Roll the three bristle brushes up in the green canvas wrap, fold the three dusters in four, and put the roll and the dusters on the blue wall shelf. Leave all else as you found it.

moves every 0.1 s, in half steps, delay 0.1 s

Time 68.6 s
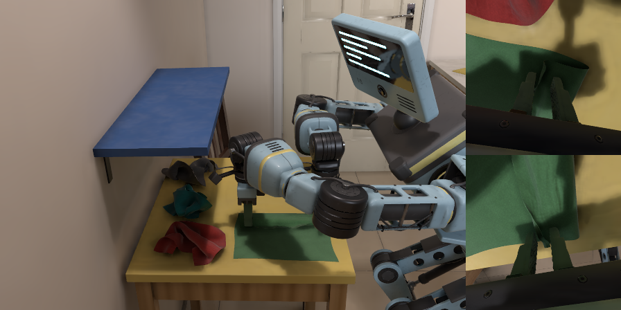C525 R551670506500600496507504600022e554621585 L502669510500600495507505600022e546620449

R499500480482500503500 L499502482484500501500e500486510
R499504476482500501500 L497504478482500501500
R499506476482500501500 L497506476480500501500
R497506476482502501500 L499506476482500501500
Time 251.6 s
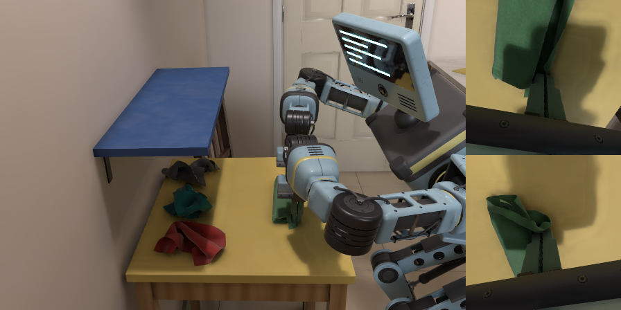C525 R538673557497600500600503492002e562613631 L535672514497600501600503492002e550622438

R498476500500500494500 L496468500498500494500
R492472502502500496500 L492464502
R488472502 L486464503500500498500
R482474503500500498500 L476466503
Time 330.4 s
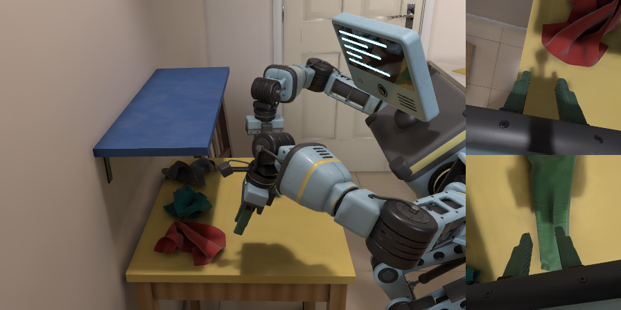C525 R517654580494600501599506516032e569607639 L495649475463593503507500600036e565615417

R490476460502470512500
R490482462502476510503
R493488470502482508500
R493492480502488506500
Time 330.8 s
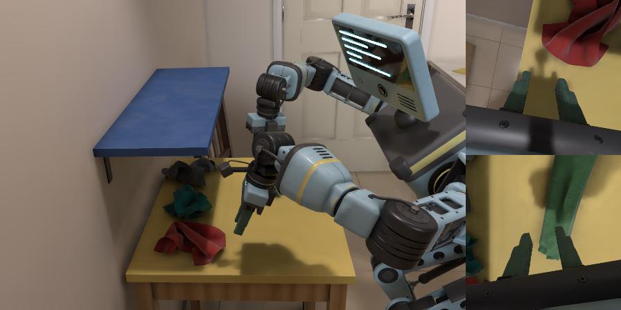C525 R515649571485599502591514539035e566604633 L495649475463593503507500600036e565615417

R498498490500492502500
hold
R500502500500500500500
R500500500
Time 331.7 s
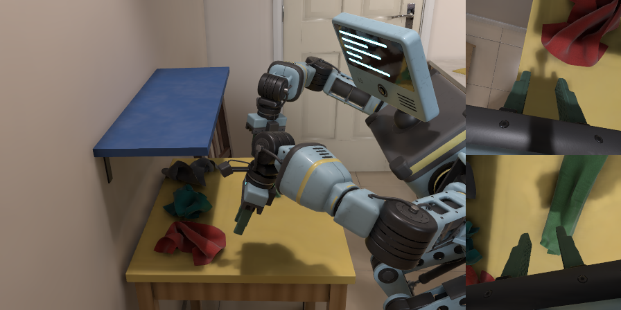C525 R514649569483598501589515544035e566604631 L495649476463593503507500600036e565615417

L501500514 B500507500
L501500518 B500509500
L501500522 B500510500
L501500522 B500512500
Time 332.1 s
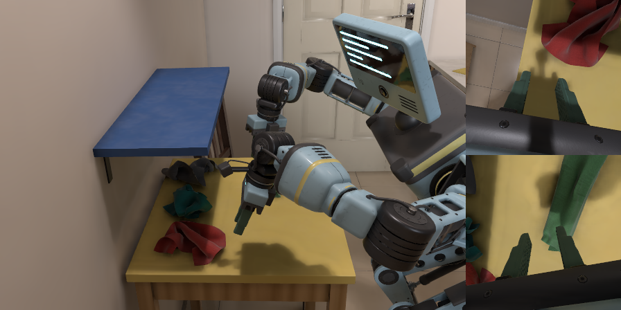C525 R514649565483598501589515544035e566604628 L495649476463593503507500600036e563614415

L503500522 B500513500
L503500526 B500514500
L501500530 B500514500
L501500530 B500515500
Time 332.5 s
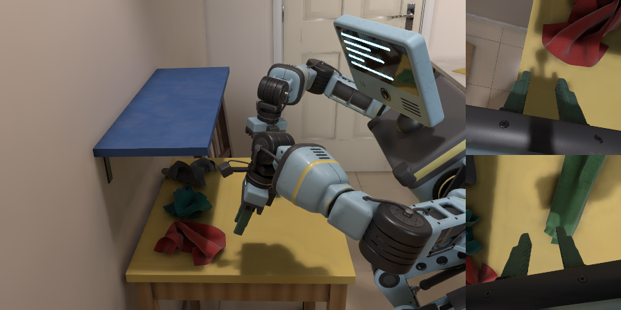C525 R514649559483598501589515544035e565604622 L495649475463593503507500600036e560614413

L501500532e491488518 B500516500
L503500532 B500516501
L503498532 B500516501
L503500532 B500517500
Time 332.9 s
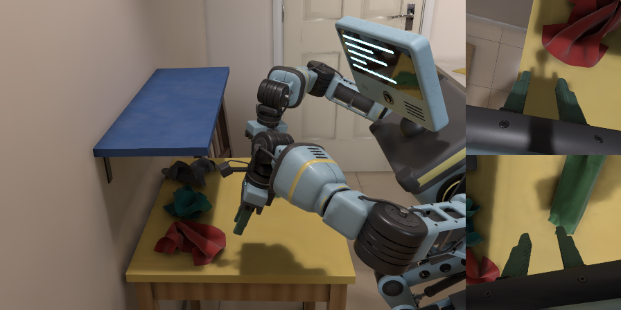C525 R513649552483598501589515544035e564604615 L495649475463593503507500600036e557612410

L501500534 B500517500
L501502532 B500516500
L503500532 B500516500
L503500530 B500516500
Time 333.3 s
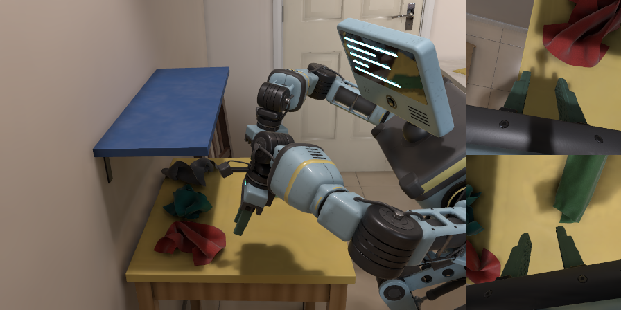C525 R513649546483598501589515544035e564604609 L495649475463593503507500600036e555611408

L501500528 B500515500
L501500526 B500514500
L501498526 B500512500
L501498524 B500511500
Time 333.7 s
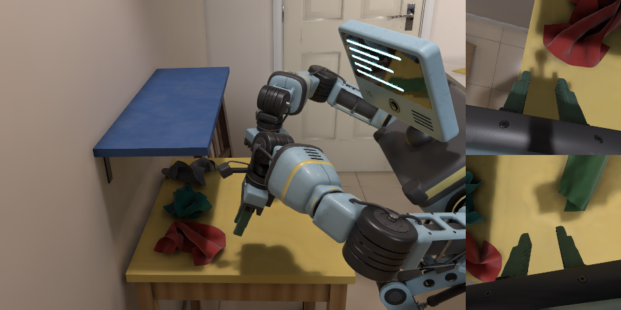C525 R512649539483598501589515544035e563604602 L495649475463593503507500600036e551610406

L503500522 B500510500
L503500518 B500509500
L501500514e498492510 B500508500
L500500512 B500506500
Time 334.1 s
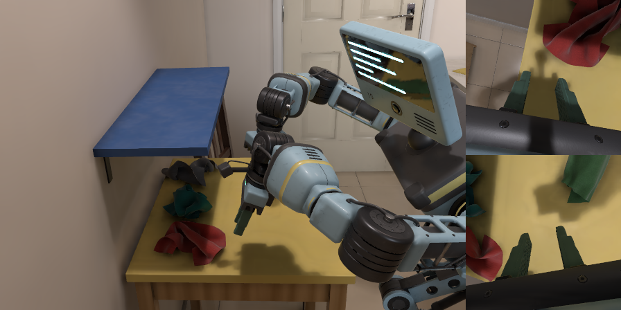C525 R512649535483598501589515544035e563604599 L495649475463593503507500600036e550610405

L500500508 B500504500
B500502500
L500500502
hold
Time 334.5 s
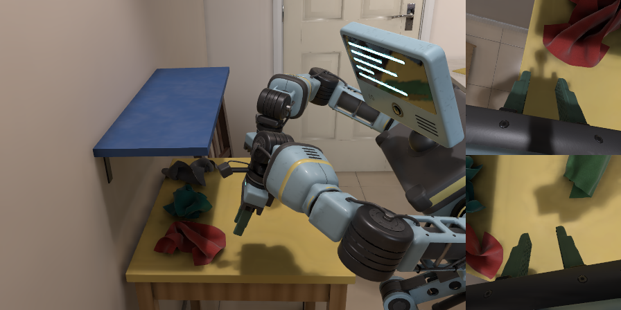C525 R512649533483598501589515544035e563604597 L495649475463593503507500600036e550609405

hold
hold
hold
R496500496502496502500 L498502498
R492500494504490504500 L496502498500500502500
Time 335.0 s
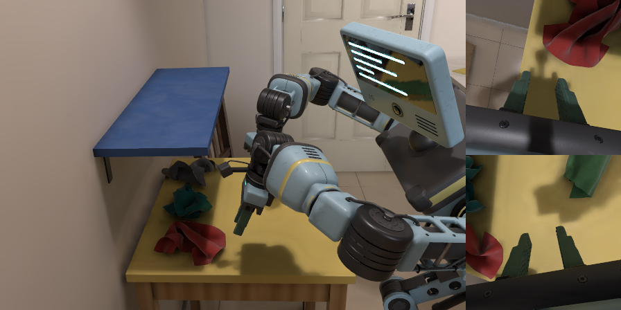C525 R511649533482598502588515545035e563604596 L495649475463593503507500600036e550609405

R488502488506484506500 L492504496500500504500
R483502485508478510500 L490506494500500504500
R479504483508474512500 L486510495500500504500
R475504481510474512497 L484510495500500506497
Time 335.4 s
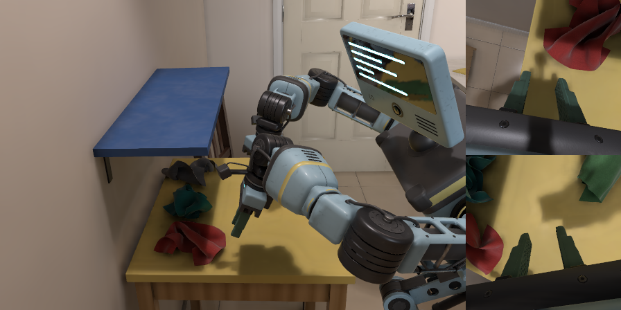C525 R508649530476597504579518559035e562604594 L493650474460592503507500600036e550610404

R473508481510472512500 L482510495500500506500
R471508479510472512500 L482512495500500506500
R469510479510472512500 L480514497500500506500
R469510477510472512500 L480514497500500506500
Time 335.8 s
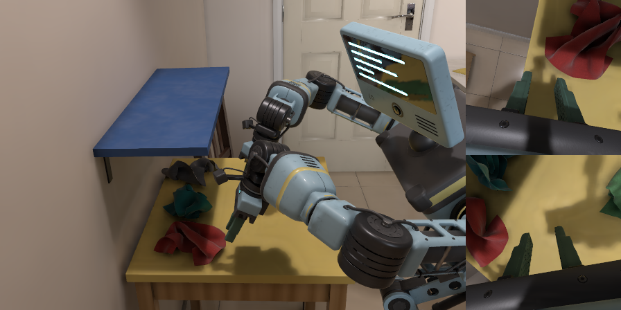C525 R502651526467594505564518575032e559605589 L489653473456590503507500600033e549612403

R467512477510472512500 L478514497500500506500
R465514477510472512500 L476514497500502506500
R465514477511472514500 L476516499500502504500
R465514477510472512500 L476518497500500504500
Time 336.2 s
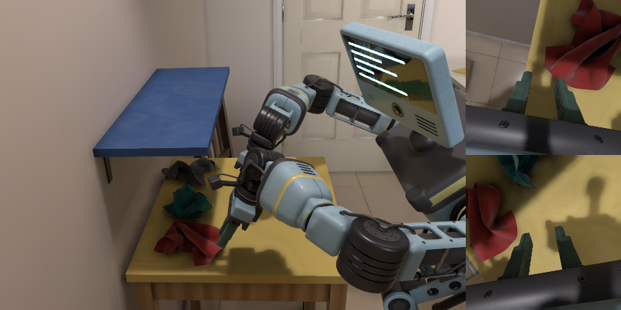C525 R494654521458590505545516588032e557607585 L484656472453588504508500600033e548615404

R465518477510472504500 L478520499500500498500
R465524475510472494500 L476520499500500492500
R465530475512472490500 L474522499500500488500
R463532475512472490500 L474524499500500488500
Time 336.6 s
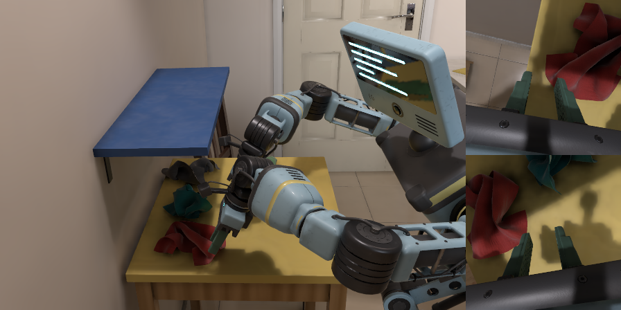C525 R487659516459591503525508596032e554611577 L478660472457590503508500600033e546617407

R465532477510474492500 L476522499500500490500e491506522
R469528481508478494500 L480520501500500492500e491504522
R477520487506484496500 L484514501500500494500
R486514493506490498500 L488510500500500496500
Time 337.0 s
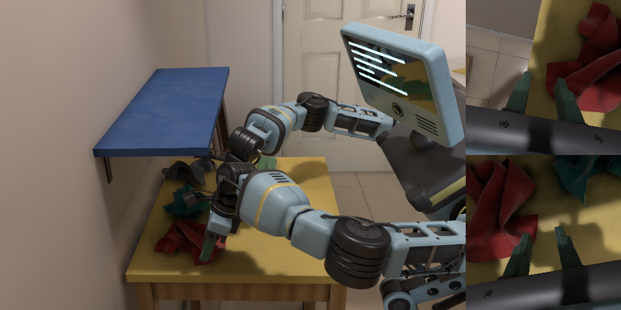C525 R480665512464593502510501600032e551616568 L474665472463593503508500600033e544619412

R492506496 L494502500
hold
L500500500
hold
R500500500500500498500 L500502500500500498500
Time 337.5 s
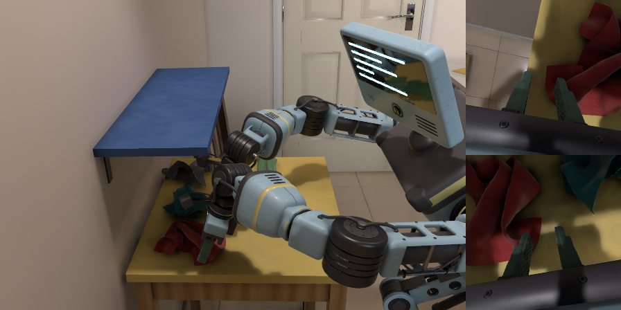C525 R479665512464593503508500600032e551616567 L473665472464593503508500600033e544619412

R496504500500500496500 L498504500500500496500
R492510498500500492500 L494508502500500492500
R488516496497500486500 L492516504499500486500
R486522493497500482500 L492522506497500482500
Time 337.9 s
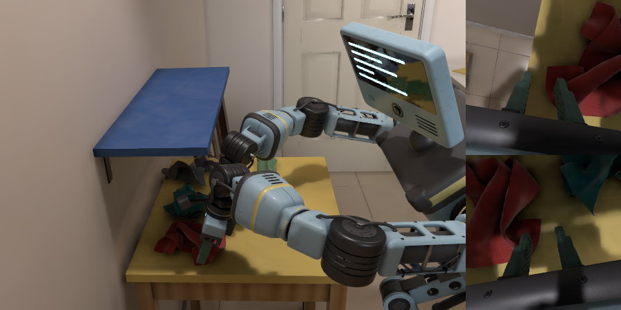C525 R478667511468595503508500600032e550618563 L472667472468595503508500600033e543620416

R488524490499500482500 L492524508497500482500
R494522488499500484500 L496520510499500484500
R498516488500500488500 L500516508500500488500
R500512492500500492500 L500510508500500492500
